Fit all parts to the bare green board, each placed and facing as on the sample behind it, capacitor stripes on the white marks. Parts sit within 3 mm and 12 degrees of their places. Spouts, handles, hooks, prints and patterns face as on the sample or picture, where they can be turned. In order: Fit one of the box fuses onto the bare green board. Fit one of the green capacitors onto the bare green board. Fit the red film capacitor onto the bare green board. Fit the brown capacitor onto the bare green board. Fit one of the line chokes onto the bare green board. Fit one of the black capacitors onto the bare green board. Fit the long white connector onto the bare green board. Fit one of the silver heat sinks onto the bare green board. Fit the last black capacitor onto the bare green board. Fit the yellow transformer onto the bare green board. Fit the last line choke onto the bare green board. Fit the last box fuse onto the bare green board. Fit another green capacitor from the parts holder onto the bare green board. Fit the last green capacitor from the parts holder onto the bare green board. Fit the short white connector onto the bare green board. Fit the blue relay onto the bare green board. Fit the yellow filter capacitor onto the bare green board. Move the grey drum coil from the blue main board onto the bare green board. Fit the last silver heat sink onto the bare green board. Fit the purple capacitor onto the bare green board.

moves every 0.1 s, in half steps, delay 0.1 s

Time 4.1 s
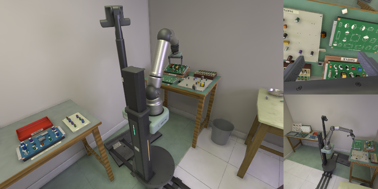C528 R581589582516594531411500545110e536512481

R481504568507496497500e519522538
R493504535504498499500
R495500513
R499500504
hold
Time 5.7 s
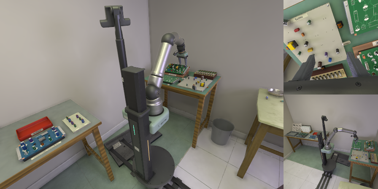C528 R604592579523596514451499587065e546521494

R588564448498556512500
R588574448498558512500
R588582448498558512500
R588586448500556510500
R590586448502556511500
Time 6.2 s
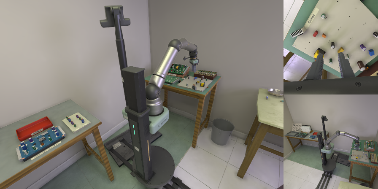C528 R629611564514599499505500600030e560534500

R590588448504558511500
R587584450506556511500
R581576453506552509500
R565566462505540505500
R542554474504528503500
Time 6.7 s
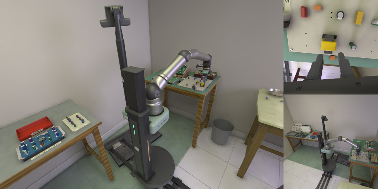C528 R653634550502600498556500583030e579555501

R521538488502514502500
R509524496502504500500
R502510500
R500502500500500500500
hold
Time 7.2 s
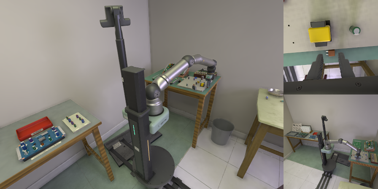C528 R659644546500600500567500575030e585563500

hold
hold
hold
R500508498500502500500
R498516498500506500500
R500518498
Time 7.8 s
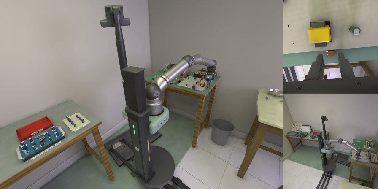C528 R659645546500600500567500574030e585563500

R500516500
hold
hold
R500500500500500500469
hold
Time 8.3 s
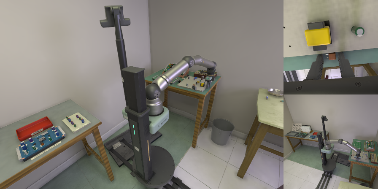C528 R659648546500600500568500573030e585564501

hold
hold
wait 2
R500482500
R500464502500498500500
R491442504500492500500
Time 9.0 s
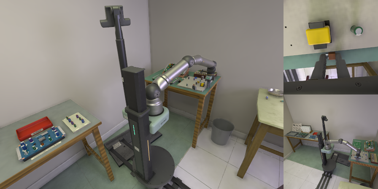C528 R659645546500600500568500573019e585564500

R480432508500482500500e484458489
R457436520500460500500
R435452530500438500500
R421474539498428500500
R417496541500424500500
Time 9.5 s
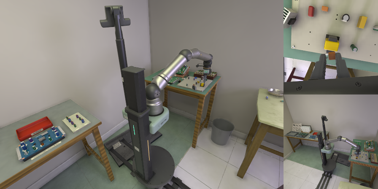C528 R648630551501600500537499593019e579551499

R417516541500422502500
R417526539500422500500
R417534541500422500500
R417536539500422500500
R421536538500426500500
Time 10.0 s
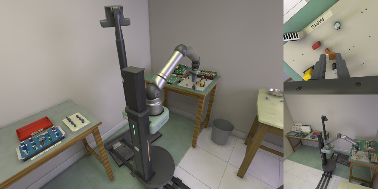C528 R624636563500600500463500593019e570542500

R428534535500434500500e495500507
R451526523500454502500
R473518511500474502500
R489508506
R498502502500498500500
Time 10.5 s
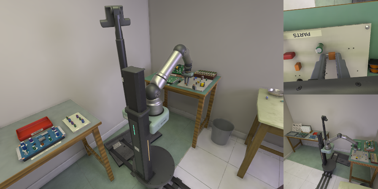C528 R610643569500600500425500567019e569542501

hold
R500500500
hold
hold
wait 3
R500504500
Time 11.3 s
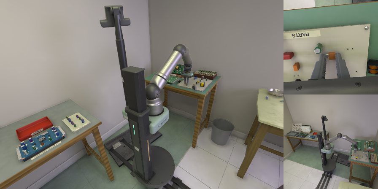C528 R610643570500600500425500567019e568542502

R500506500
R500508500
R500506500
R500504500
hold
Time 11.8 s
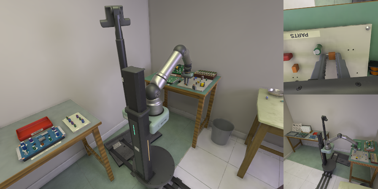C528 R610645570500600500425500567019e569542502

hold
R500500500500500500510
R500500500500500500507
hold
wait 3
R500486500498494502500
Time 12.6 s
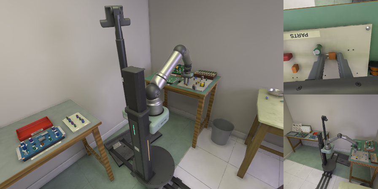C528 R610645570500600500425500567026e569543502

R498474500493484507500
R498472502481468513500
R500480500470450517500
R500490500464440517500
R498496500458436514500
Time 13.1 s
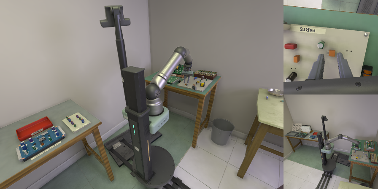C528 R610639570493599485411501546026e571548506

R498500500456436508500
R496502499456436504497
R496502499456436497497
R498500500455434491500
R498498502458434488500
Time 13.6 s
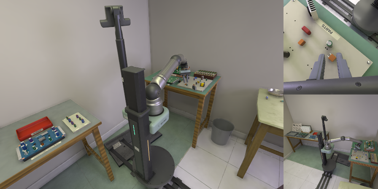C528 R610639569508584446401501486023e565566523

R498500500461436482500
R500500500463438479500
R498500500470444478500e457470510
R498500502481460482500
R498500500490478490500
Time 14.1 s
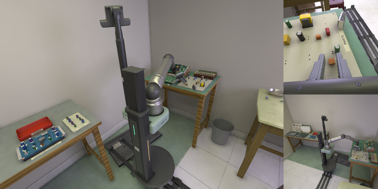C528 R609639569556555439426500432023e552562530

R500500500
hold
R500500500500500500500
hold
R500502500
R502508500
